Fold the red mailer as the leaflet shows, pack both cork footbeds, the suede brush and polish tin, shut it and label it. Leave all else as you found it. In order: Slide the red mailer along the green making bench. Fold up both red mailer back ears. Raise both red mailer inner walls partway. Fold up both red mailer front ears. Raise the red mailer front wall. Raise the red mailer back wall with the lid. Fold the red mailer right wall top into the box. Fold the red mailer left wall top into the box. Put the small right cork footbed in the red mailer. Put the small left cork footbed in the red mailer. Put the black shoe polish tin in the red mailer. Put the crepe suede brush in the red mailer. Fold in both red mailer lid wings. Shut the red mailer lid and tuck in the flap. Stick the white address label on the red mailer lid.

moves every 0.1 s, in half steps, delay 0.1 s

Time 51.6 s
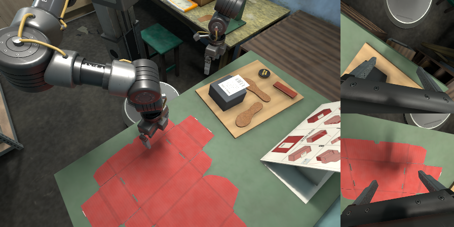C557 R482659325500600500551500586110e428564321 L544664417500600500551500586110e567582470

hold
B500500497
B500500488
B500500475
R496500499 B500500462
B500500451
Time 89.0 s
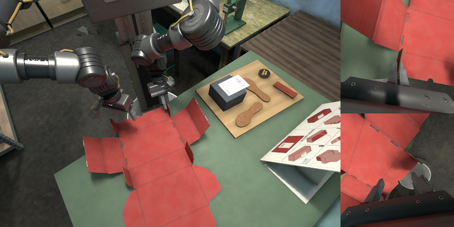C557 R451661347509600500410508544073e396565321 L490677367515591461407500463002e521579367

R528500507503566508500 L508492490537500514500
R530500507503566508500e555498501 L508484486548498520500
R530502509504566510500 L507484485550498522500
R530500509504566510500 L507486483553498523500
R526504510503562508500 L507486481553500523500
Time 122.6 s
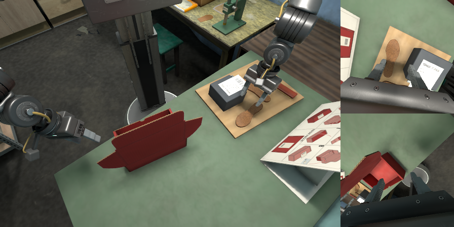C557 R428636310536593513408533520071e354550333 L579657360486598489438500579060e609554415

R488456468546532484500 L510500498500504498500
R494456466546534484500 L502500500
R506454464546534484500
R514454465546534484500
R522454462544532484500
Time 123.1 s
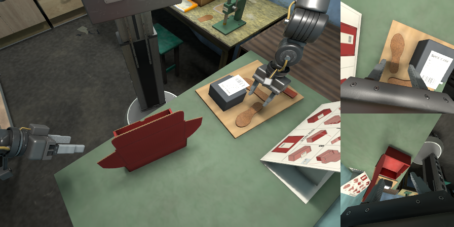C557 R426625302555577533424530557071e357551331 L581657360486599490441500580060e609554415

R524454461546534484500
R526454461546534484500
R523454459546534484500
R524456461542532485500
R520462464538528485500 L500500500
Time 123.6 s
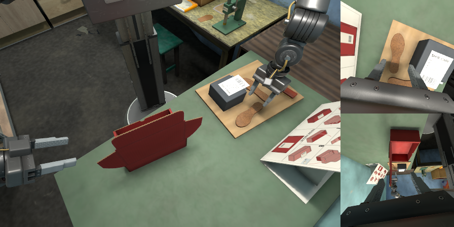C557 R432614292575553540447511584071e366555327 L581657360486599490440500580060e609554415

R514474475527520489500
R508486488513510494500
hold
R500498500
hold
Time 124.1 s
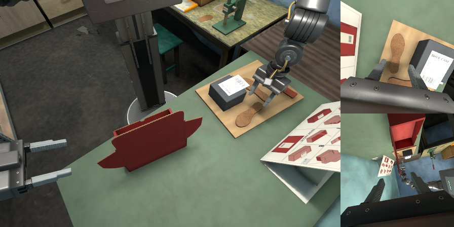C557 R434609287583542538458501591071e369557326 L581657360486599490440500580060e609554415

hold
hold
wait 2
R497498505
hold
hold
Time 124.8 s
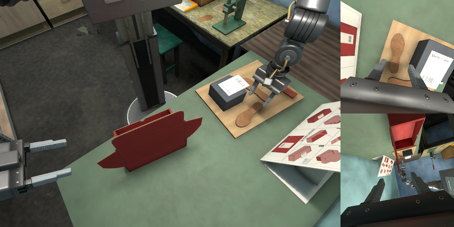C557 R434609288583542538458501591071e368557326 L582657360486599490440500580060e609554415

hold
hold
L504538501500496500500
L508578501500492500500
L509604503502490502500
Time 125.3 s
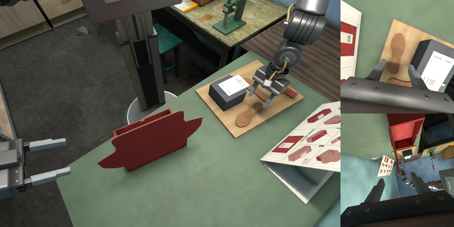C557 R434609288583542538458501591071e368557326 L582664360487599489438500579060e608558414

L506602501500492502500
L504578501
L500552502
L500522500
hold
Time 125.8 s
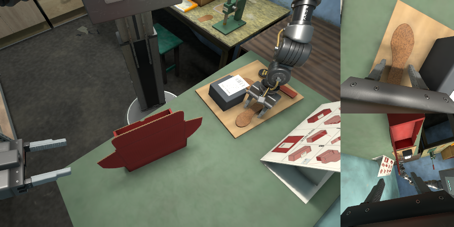C557 R434609288583542538458501591071e368557326 L583681360486598489436499577060e605570411

hold
hold
L500502500500500500460
L500502500500500500460
L500502500500500500460
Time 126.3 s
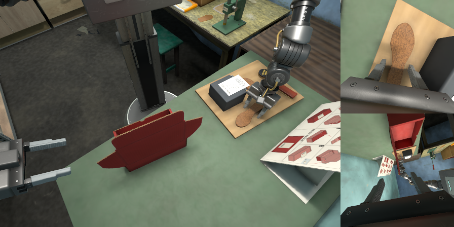C557 R434609288583542538458501591071e368557326 L583681360486598489436500577059e605570411

hold
L500502502500500500460
L500502500500500500490
L500502502500500500490
L500502500500500500490
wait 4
L500490500
L500472500
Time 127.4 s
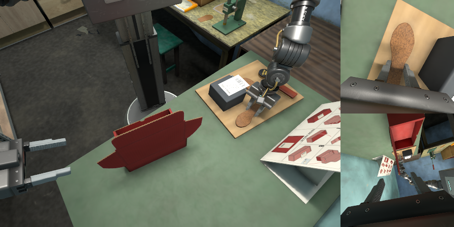C557 R434609288583542538458501591071e368557326 L583680360486598489436500577034e605569411

L500428500e514448512
L496392501
L476374502500502500500
L450388507502504500500
L412426507502508500500
